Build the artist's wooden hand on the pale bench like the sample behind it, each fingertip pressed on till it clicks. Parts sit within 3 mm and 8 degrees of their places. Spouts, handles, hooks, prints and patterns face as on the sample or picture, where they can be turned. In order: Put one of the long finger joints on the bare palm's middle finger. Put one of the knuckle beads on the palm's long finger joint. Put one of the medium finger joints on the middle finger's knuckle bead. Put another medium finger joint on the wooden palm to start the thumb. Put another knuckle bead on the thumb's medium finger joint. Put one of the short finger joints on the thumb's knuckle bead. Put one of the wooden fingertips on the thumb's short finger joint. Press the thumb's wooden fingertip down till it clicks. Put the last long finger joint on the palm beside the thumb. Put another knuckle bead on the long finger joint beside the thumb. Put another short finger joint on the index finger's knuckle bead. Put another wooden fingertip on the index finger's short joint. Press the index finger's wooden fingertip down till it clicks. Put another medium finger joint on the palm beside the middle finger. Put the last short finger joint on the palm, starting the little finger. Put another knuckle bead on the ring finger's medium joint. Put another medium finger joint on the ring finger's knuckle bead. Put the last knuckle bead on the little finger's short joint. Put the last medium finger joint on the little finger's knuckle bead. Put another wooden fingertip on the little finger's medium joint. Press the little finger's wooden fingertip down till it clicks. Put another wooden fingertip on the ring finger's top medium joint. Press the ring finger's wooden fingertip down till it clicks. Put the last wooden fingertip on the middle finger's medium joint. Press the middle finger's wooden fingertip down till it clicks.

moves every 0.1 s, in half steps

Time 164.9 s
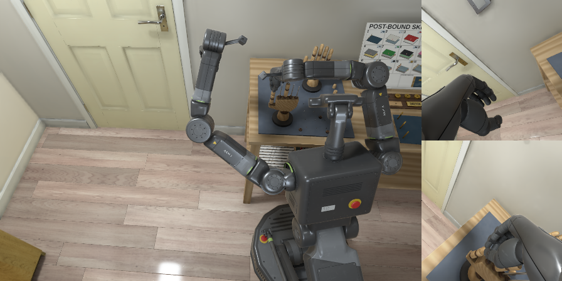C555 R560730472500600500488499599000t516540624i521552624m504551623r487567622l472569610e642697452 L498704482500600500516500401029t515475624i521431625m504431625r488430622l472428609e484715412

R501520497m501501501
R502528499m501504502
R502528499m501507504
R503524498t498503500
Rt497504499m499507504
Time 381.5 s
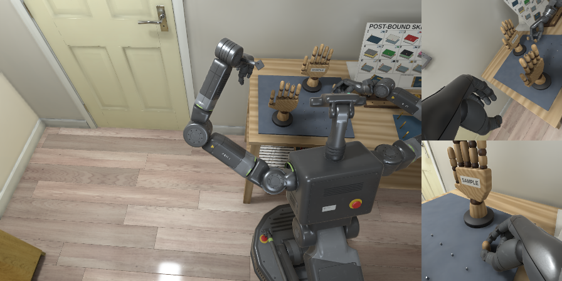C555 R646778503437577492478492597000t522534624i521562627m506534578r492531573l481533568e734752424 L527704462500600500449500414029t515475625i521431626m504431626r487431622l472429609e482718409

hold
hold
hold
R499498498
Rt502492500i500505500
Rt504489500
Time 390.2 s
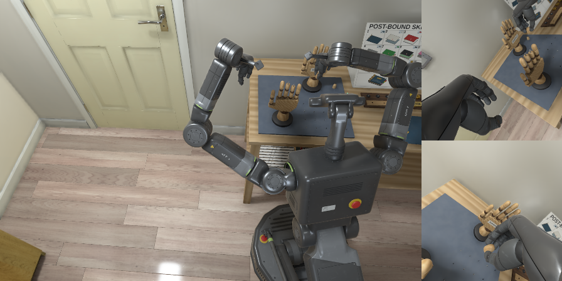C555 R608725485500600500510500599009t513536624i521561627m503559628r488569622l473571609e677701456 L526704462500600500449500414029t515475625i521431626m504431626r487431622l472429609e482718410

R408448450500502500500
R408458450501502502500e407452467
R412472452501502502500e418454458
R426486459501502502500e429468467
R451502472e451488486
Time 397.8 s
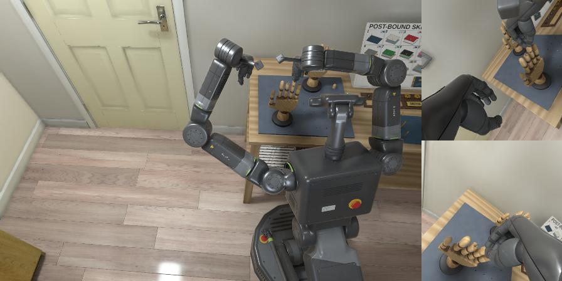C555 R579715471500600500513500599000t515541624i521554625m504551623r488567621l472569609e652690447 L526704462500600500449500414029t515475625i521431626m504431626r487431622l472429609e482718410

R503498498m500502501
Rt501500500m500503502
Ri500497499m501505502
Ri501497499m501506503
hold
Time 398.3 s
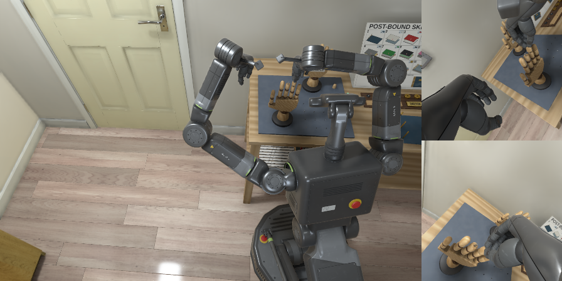C555 R579715471500600500513500599000t516541624i521553625m505554624r488567621l472569609e652690447 L526704462500600500449500414029t515475625i521431626m504431626r487431622l472429609e482718410

Rm499503502
R503500498m499498499
R503504501i499499500m499496498
R501510502m500496498
R501512502m500497498
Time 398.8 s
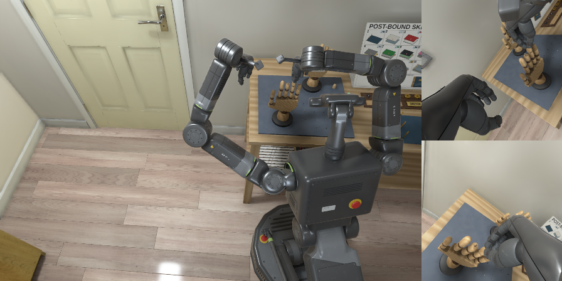C555 R579716471500600500513500599000t516540624i521552625m504554625r488567621l472569609e652690448 L526704462500600500449500414029t515475625i521431626m504431626r487431622l472429609e482718410

R502514499t500502499i500500499m501495497
R502514496t499504499i500503500m501494497
R504516495t499505499m501493497
R502522496t498508498i499501500
R501528497t497510497i499498499m500495498
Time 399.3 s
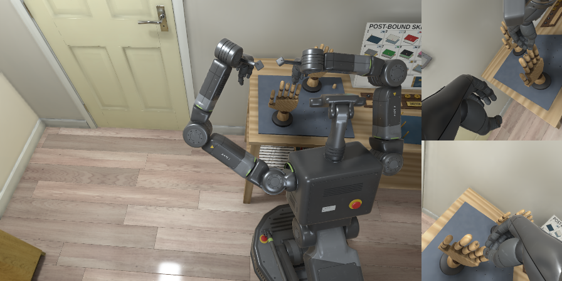C555 R580718470500600501513499599000t518540624i521555625m504553624r488567621l472569609e653691449 L527704462500600500449500414029t515475625i521431626m504431626r487431622l472429609e482718410

R501524497
Rt497507498i501496500
R500522500
Ri500497499
hold
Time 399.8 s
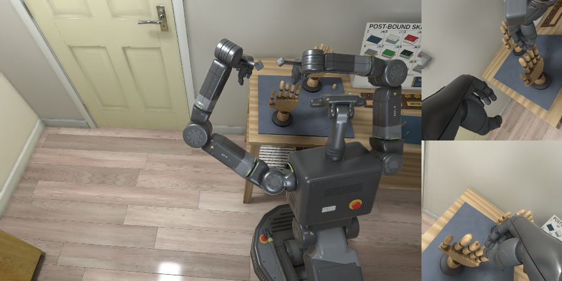C555 R579718470499600501513499599000t518541624i522555625m504553623r488567621l472569609e653691449 L526704462500600500449500414029t515475625i521431626m504431626r487431622l472429609e482718410

R500520500t498505498i500498499m500498499
R500504500t499502500i500499501m500499500
R503490501t500499500i500500501m500501500r500501500l500501500
R511482502t500498500i500501500r500502500l500502500
R525482505t500498500i500502500m500503500r500503500l500503500
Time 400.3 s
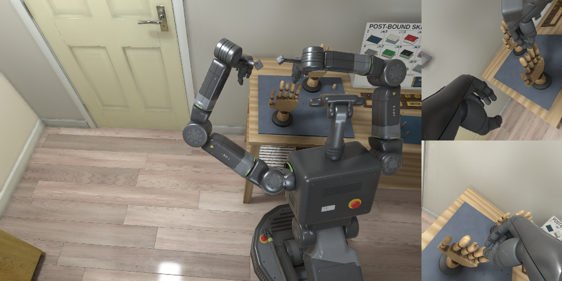C555 R580716471500600500513500599000t518539624i522556626m504554623r488568622l472570609e653691448 L526704462500600500449500414029t515475625i521431626m504431626r487431622l472429609e482718410

R549492514t500497500i500503500m500503500r500503500l500503500
R570508524500502500500t499492500i500508500m500509501r500507500l500507500
R587524535t498487500i500512499m500513501r500511500l500511500
R595534541500502500500t498489500m500511501r500508500l500508500e590530518
R595542541500502500500t498493500m500506501r500502500l500502500e592534514
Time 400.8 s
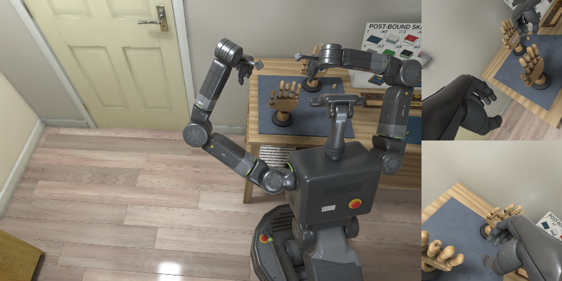C555 R600721479500600500514500599027t516526624i522568625m504568624r488579622l472581609e670695452 L527704462500600500449500414029t515475625i521431626m504431626r487431622l472429609e482718410

R594546539500504500500i499502500r500498500l500497500
R591550539r500496500l500496500
R589554543500502500500r500496500l500496500
R586558545500502500500r500496500l500496500
R583558544r500496500l500496500
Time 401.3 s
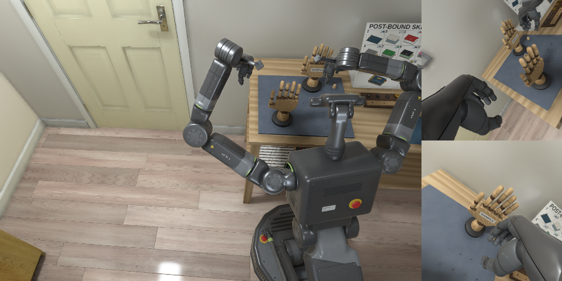C555 R622735490500600500516500599029t515525624i521569625m504568625r488574622l472575609e692707454 L527704462500600500449500414029t515475625i521431626m504431626r487431622l472429609e482718409

R580560546r500495500l500496500
R576562551e561552492
R569566556e555548489
R565566560e547550491
R558568565
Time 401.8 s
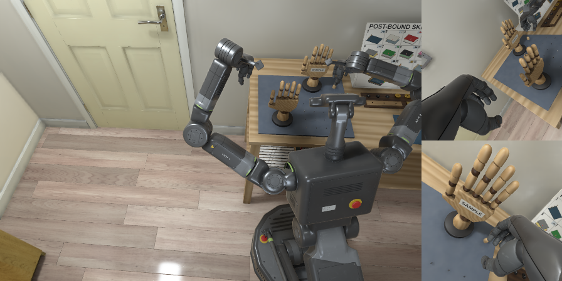C555 R640752504500600500516500599029t515525624i521569625m504568625r488570622l472572609e707720451 L527704462500600500449500414029t515475625i521431626m504431626r487431622l472429609e482718410

R553566568
R545566566
R538564559
R527554542
R515538524
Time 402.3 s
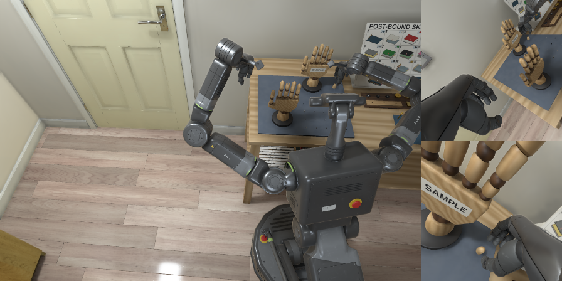C555 R650768519500600500516500599029t515525624i521569625m504568625r488570622l472572609e712731452 L527704462500600500449500414029t515475625i521431626m504431626r487431622l472429609e482718409

R505518508
hold
hold
R499498498
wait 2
R497498499
hold
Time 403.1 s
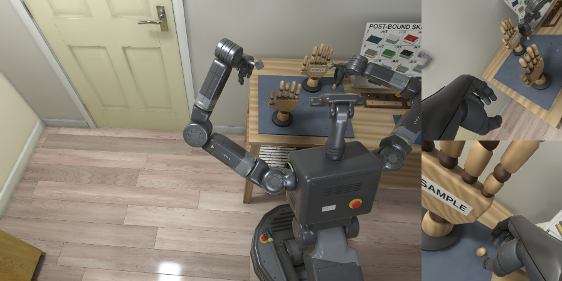C555 R650769520500600500516500599029t515525624i521569625m504568625r488570622l472572609e712732452 L527704462500600500449500414029t515475625i521431626m504431626r487431622l472429609e482718409

R499498498
hold
hold
R501512497500498500500
R501524497
R503534498
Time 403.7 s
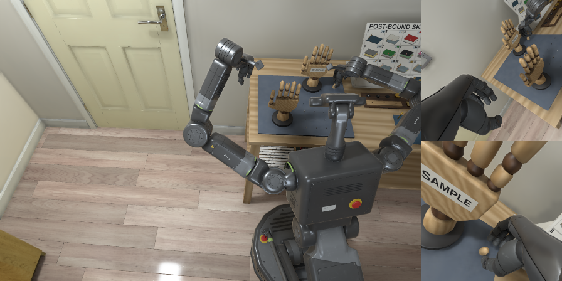C555 R650773520500600500516500599029t515525624i521569625m504568625r488570622l472572609e713733452 L527704462500600500449500414029t515475625i521431626m504431626r487431622l472429609e482718409

R502530499
R501518497
hold
hold
hold
hold
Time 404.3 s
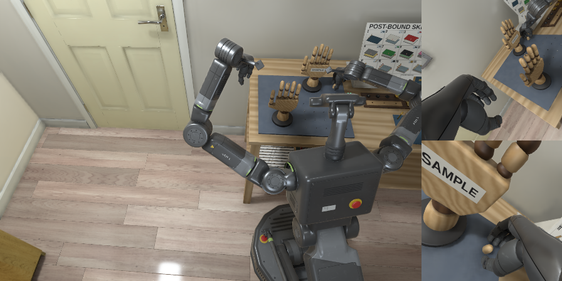C555 R650777520500600500516500599029t515525624i521569625m504568625r488570622l472572609e713735452 L527704462500600500449500414029t515475625i521431626m504431626r487431622l472429609e482718409

R500498500t500507500i501496500m500496501
Rt500508501
Rt500508500i501496500
Rt501507500i500496501m500496501
Ri500496500m500496500
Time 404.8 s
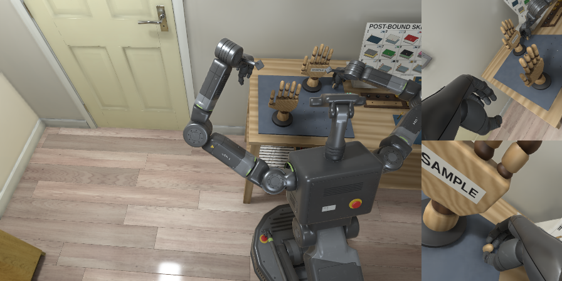C555 R650777520500600500516500599014t516535625i522564626m504563627r488570622l472572609e713735452 L527704462500600500449500414029t515475625i521431626m504431626r487431622l472429609e482718409

Ri500496500m500496500
Ri500496500m500495499
Rt500504499m500495500
Rt499503499m500495499
Rm501495499
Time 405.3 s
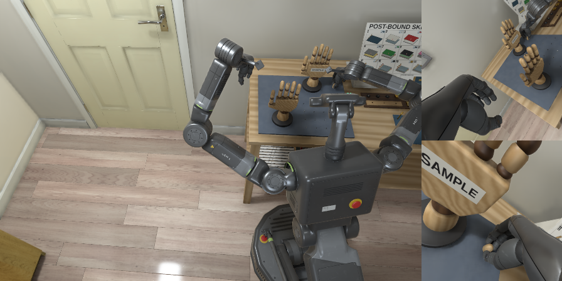C555 R650776520500600500516500599010t516535625i522561626m503558626r488570622l472572609e713735452 L527704462500600500449500414029t515475625i521431626m504431626r487431622l472429609e482718409

Rt498502499m501494498
hold
hold
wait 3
Rt499506499i499496500m500498499
Rt499508498m499498498
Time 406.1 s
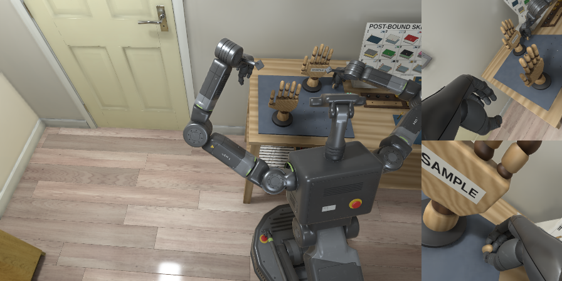C555 R650776520500600500516500599009t515534625i522560626m504555626r488570622l472572609e713735452 L527704462500600500449500414029t515475625i521431626m504431626r487431622l472429609e482718409

Rt500512497m499497498
Rt500512497
Rm501496498
Rt499510497m502495498
hold
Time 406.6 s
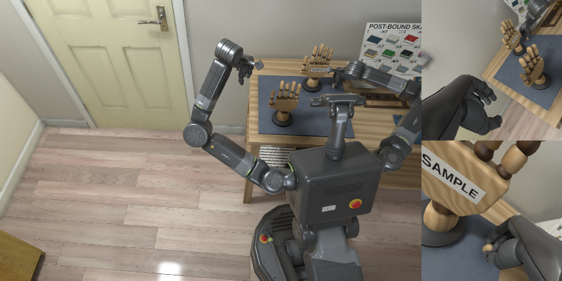C555 R650776520500600500516500599007t514536625i521561627m504555625r488570622l472572609e713735452 L527704462500600500449500414029t515475625i521431626m504431626r487431622l472429609e482718409

Rt498501499m500499500
Rt498502499
Rt498502498m500499500
hold
Rt499505498
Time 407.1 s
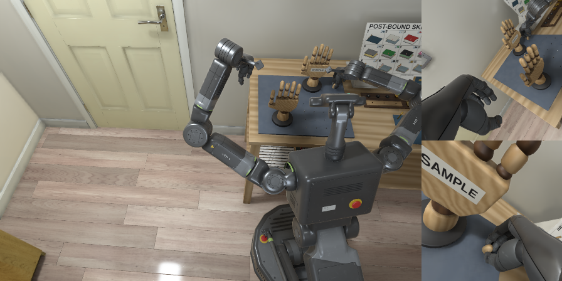C555 R650776520500600500516500599009t513534624i521560627m504555625r488570622l472572609e713735452 L527704462500600500449500414029t515475625i521431626m504431626r487431622l472429609e482718409

Rt501510497
Rt502513497
hold
Rt500502501
Rt501502501
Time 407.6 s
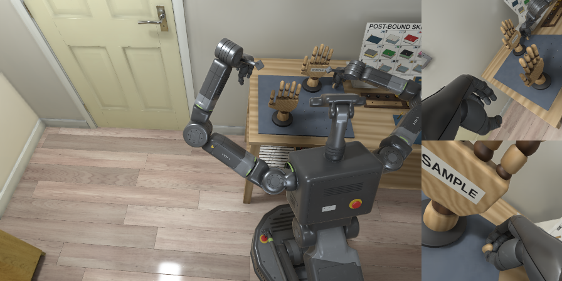C555 R650776520500600500516500599008t513536624i521562627m504556626r488570622l472572609e713735452 L527704462500600500449500414029t515475625i521431626m504431626r487431622l472429609e482718409

Rt501503500
Rt502506499
Rt501503499
Rt501500499
hold
Rt501503499
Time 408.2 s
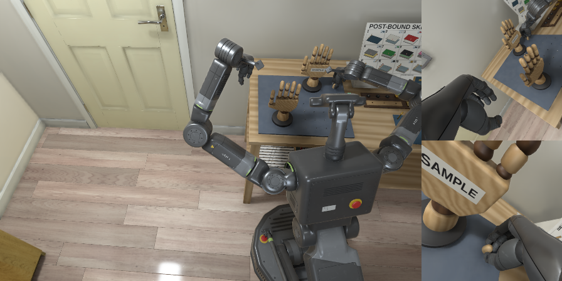C555 R650776520500600500516500599009t513533625i521560627m504555625r488570622l472572609e713735452 L527704462500600500449500414029t515475625i521431626m504431626r487431622l472429609e482718409

Rt502507498
Rt503510497
Rt503512497m500499500
Rt503514496
Rt503515496
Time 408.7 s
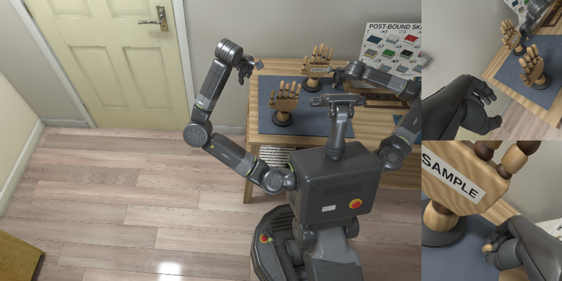C555 R650776520500600500516500599008t514536624i521562627m504556626r488570622l472572609e713735452 L527704462500600500449500414029t515475625i521431626m504431626r487431622l472429609e482718409

hold
hold
hold
hold
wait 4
Rt500493500i500504500m500504500
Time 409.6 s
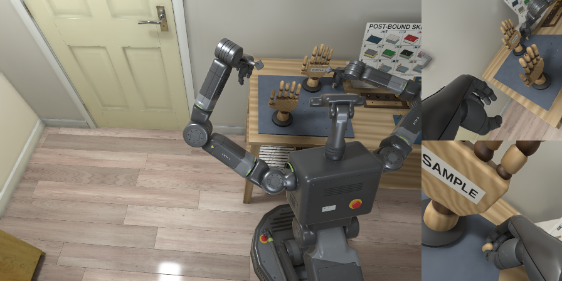C555 R650776520500600500516500599007t514538624i521563628m504556626r488570622l472572609e713735452 L527704462500600500449500414029t515475625i521431626m504431626r487431622l472429609e482718409

Rt501494499m501504500
Rm501504500
Rt500492500m501504500
Rt498492501i500503500m500504500
Rt498494501i500504500m499504500
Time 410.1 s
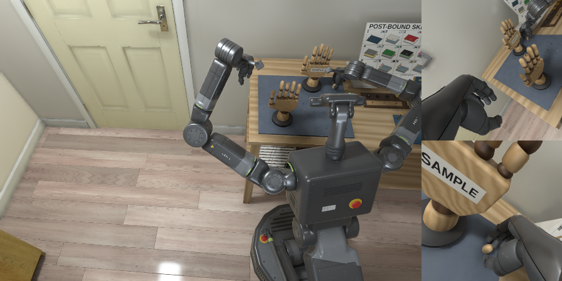C555 R650777520500600500516500599024t514526624i522568628m505563626r488570622l472572609e713735452 L527704462500600500449500414029t515475625i521431626m504431626r487431622l472429609e482718409

Rm499504499
Rt499500500i500504500m500504500
Rm500504500
Rm500503500
hold
hold
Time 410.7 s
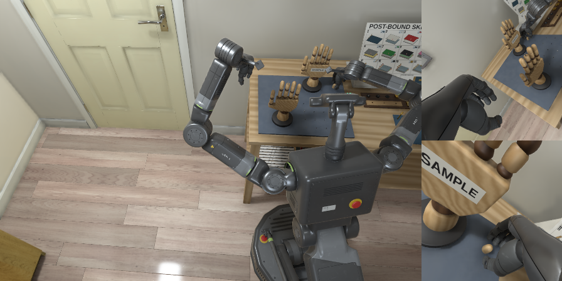C555 R650777520500600500516500599030t514525624i521570627m504569626r488570622l472572609e713735452 L527704462500600500449500414029t515475625i521431626m504431626r487431622l472429609e482718409

Rt502499500i499496498
hold
R499498498i500497498
R498498501
R498498501
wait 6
R501496497
hold
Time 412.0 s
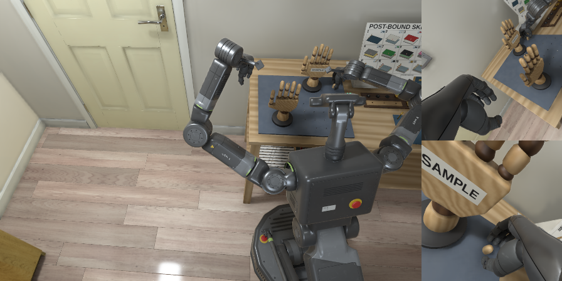C555 R649777520500600500516500599029t515524624i521569625m504569626r488570622l472572609e713735453 L527704462500600500449500414029t515475625i521431626m504431626r487431622l472429609e482718409

hold
R502498499
Rt501508501i501496501m499496501
hold
Rt501509500i500496500m500496501
Rt501507499i500496500m500496500
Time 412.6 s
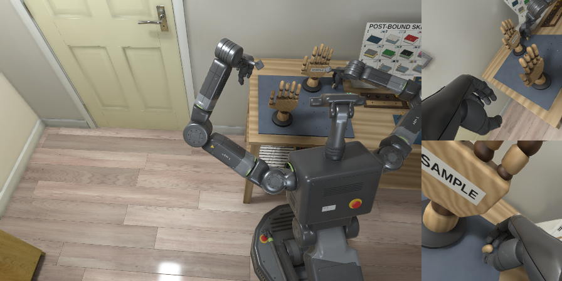C555 R650776520500600500516500599017t516533625i522564626m503565627r488570622l472572609e713735452 L527704462500600500449500414029t515475625i521431626m504431626r487431622l472429609e482718409

Ri499496500m500496500
Ri500496500m500495500
Rt500503499i499496500m501495499
Rt500505499m501494499
Rt499508498m501495499
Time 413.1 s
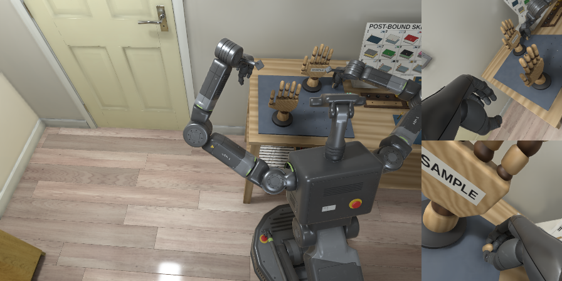C555 R650776520500600500516500599010t516535625i521562627m504558627r488570622l472572609e713735452 L527704462500600500449500414029t515475625i521431626m504431626r487431622l472429609e482718409

Rt499509497i500495499m500494498
Rm500494497
Rt499508497
hold
hold
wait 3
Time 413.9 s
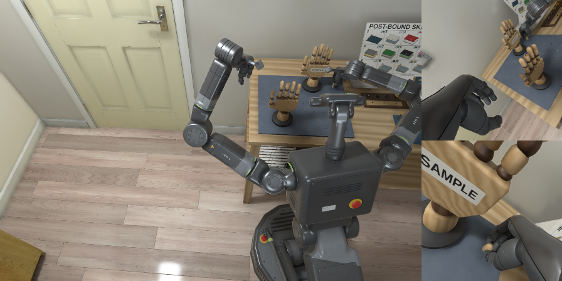C555 R650776520500600500516500599008t516537624i522562627m504556626r488570622l472572609e713735452 L527704462500600500449500414029t515475625i521431626m504431626r487431622l472429609e482718409

R501490497
R501478497
R498458497
R496442493e489468502
R488422481e486462500
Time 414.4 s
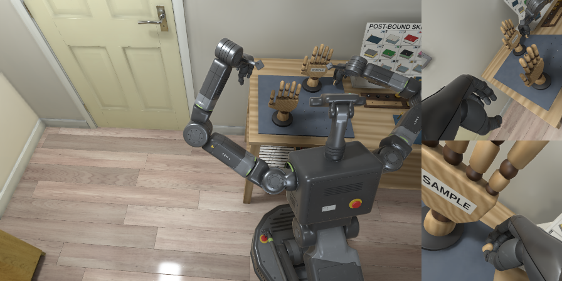C555 R649769520500600500516500599008t516537624i522562627m504556626r488570622l472572609e712732452 L527704462500600500449500414029t515475625i521431626m504431626r487431622l472429609e482718410

R479408468e481458500
R467404452
R459414443
R450424437
R445428436
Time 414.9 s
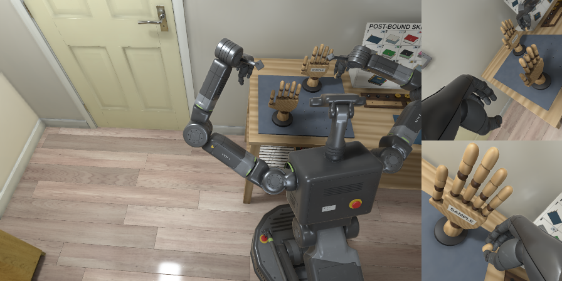C555 R640748508500600500516500599008t516537624i522562627m504556626r488570622l472572609e707721452 L527704462500600500449500414029t515475625i521431626m504431626r487431622l472429609e482718409

R439430435
R434432438
R428434444e438444504
R424434449e432442501
R422436453500498500500
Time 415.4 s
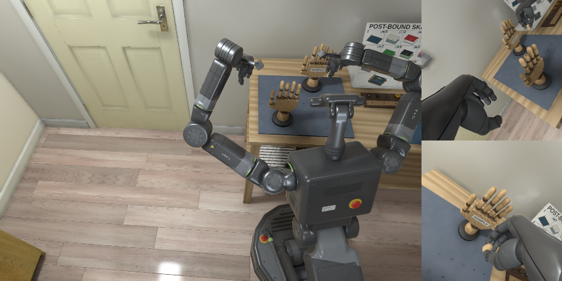C555 R625732495500600500516500599008t516537624i522562627m504556626r488570622l472572609e693707453 L527704462500600500449500414029t515475625i521431626m504431626r487431622l472429609e482718410

R420438454
R416442454500498500500
R415446457
R411452457
R406458458500498500500
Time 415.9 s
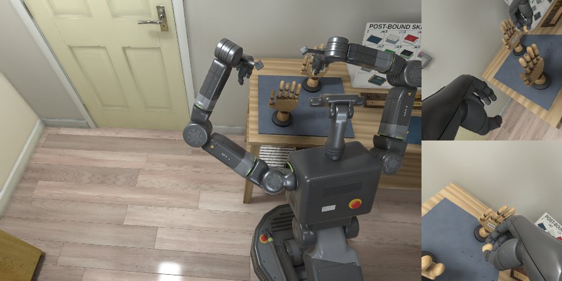C555 R600717482500600500515500599008t516537624i522562627m504556626r488570622l472572609e671695452 L526704462500600500449500414029t515475625i521431626m504431626r487431622l472429609e482718410

R405468456
R406472458e407474474
R416482461
R429490467501498502500
R449502476
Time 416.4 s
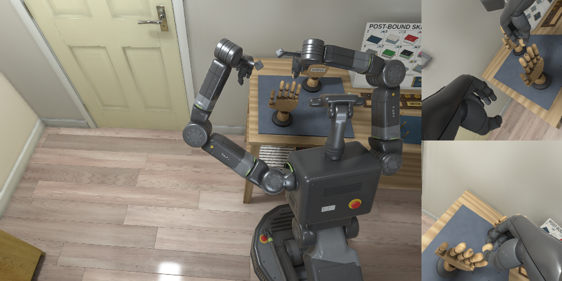C555 R577711473501600500513500599008t516537624i522562627m504556626r488570622l472572609e649689446 L526704462500600500449500414029t515475625i521431626m504431626r487431622l472429609e482718410

R472508487
R491508494
hold
hold
hold
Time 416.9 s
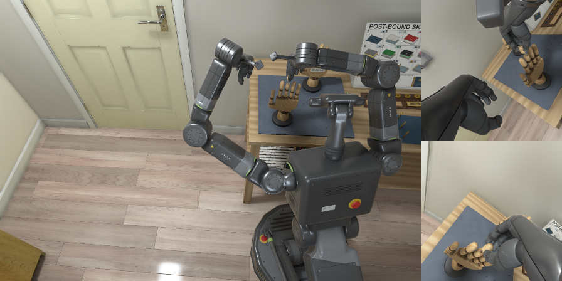C555 R573713471500600500513500599008t516537624i522562627m504556626r488570622l472572609e645689445 L527704462500600500449500414029t515475625i521431626m504431626r487431622l472429609e482718410

R505504497507500503500
R507510496509500503500
R506510498509500503500
R504508500
R502508499
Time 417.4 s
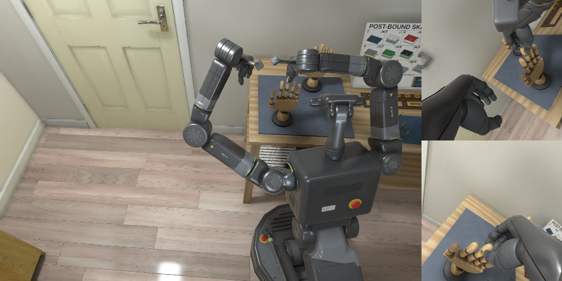C555 R574715471498600506513494599008t516537624i522562627m504556626r488570622l472572609e648689446 L526704462500600500449500414029t515475625i521431626m504431626r487431622l472429609e482718410

R502508499
R503504498
R503502498
hold
hold
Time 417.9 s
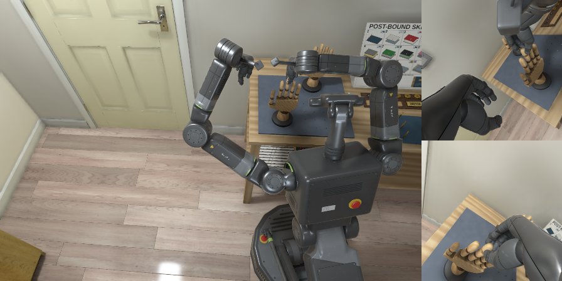C555 R574716471498600506513495599007t516537624i522562627m504556626r488570622l472572609e648690447 L526704462500600500449500414029t515475625i521431626m504431626r487431622l472429609e482718410

R503504498
R503510498
hold
hold
R502504499499500498500
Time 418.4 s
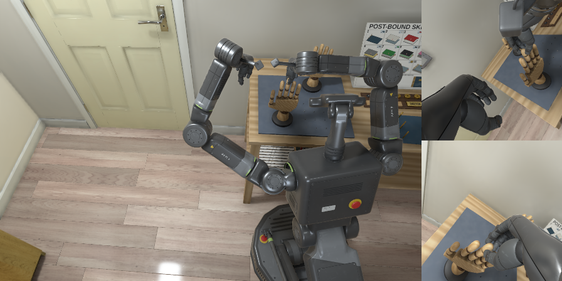C555 R574717471498600506513494599007t516537624i522562627m504556625r488570622l472572609e648690447 L526704462500600500449500414029t515475625i521431626m504431626r487431622l472429609e482718410

hold
hold
Rt498500500i500496499m500497499
R503500498t499500500i500499500m500499500
R502488496t501500500i500501500m500501500r500501500l500501500
R501474497t501500500i500502500m500502500r500502500l500502500
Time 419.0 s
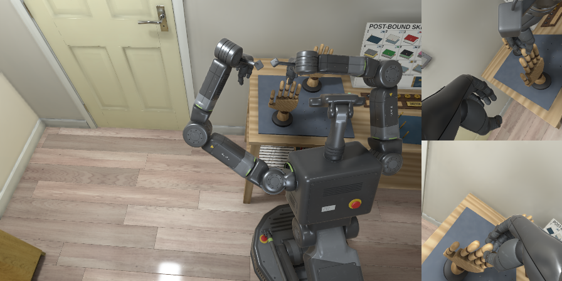C555 R574717471499600505513495599010t515535624i522563627m503556626r488570622l472572609e648690447 L526704462500600500449500414029t515475625i521431626m504431626r487431622l472429609e482718410

R499470498494500499500t501499500i500502500m500503500r500503500l500503500
R498476501489498498500t500498500i500503500m500503500r500503500l500503500
R498488501t500492500i499506499m500509500r500507500l500507500
R501494502496500500500t499494500i499503499r500504500l500504500
Rt499495500i499501499r500501500l500501500
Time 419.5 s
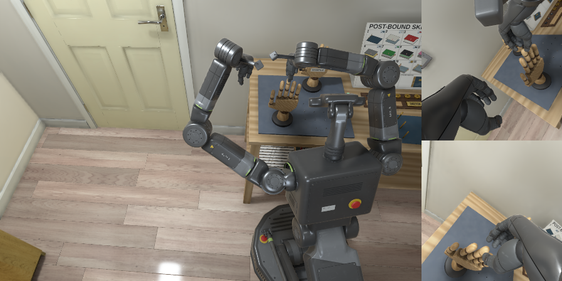C555 R573712471500600500512500599022t515529624i521568626m503565625r488577622l472579609e645690446 L526704462500600500449500414029t515475625i521431626m504431626r487431622l472429609e482718410

Ri500499499m501502500r500497500l500497500
Rt500499500r500496500l501496500
Ri500499500r500496500l501496500
Rr500496500l500496500
Rr500496500l500496500
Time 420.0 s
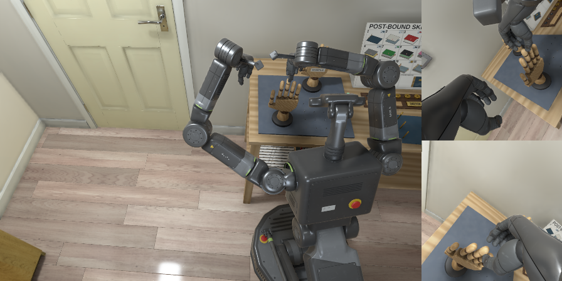C555 R573712471500600500513500599024t515528624i521567626m504567625r488571622l473574609e645690446 L526704462500600500449500414029t515475625i521431626m504431626r487431622l472429609e482718410

Rr500496500l500495500
Rr500497500
hold
hold
Rt500507500i501496500m499496500
hold
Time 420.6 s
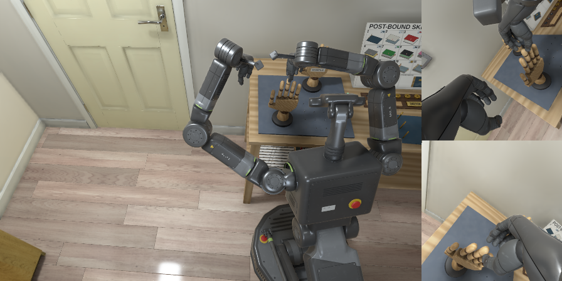C555 R573712471500600500513500599022t515529624i521565626m504566625r488567622l473569609e645690446 L526704462500600500449500414029t515475625i521431626m504431626r487431622l472429609e482718410

Rt500508500i500496500
Rt501508499i500496500m500496500
Rt501507500i500496500m500496500
Ri500496500m500495500
Ri499495499m501495499
